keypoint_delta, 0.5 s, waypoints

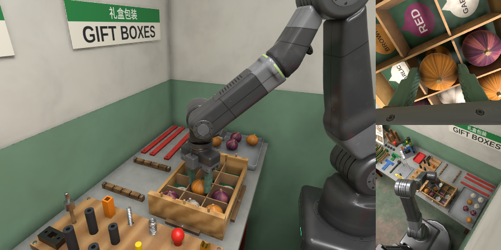R 34 438 558, 1 100 0, 72 -1 -70, 51. Base. Camera 499, 0 40 92, 100 0 0

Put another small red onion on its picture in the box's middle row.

R500500501490499510511499489 B500500500
